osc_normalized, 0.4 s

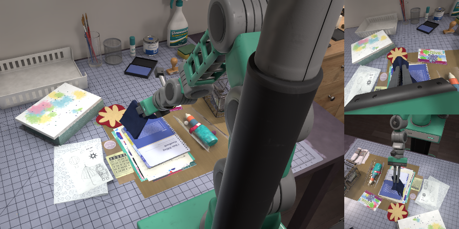R 593 -10 891, 69 15 -71, 21 -98 0, 8. Camera -202 325 1624, 65 -37 -66, -46 -89 4

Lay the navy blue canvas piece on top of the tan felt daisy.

[0.358, 0.302, -0.026, 0.011, -0.031, 0.341, 0.90]
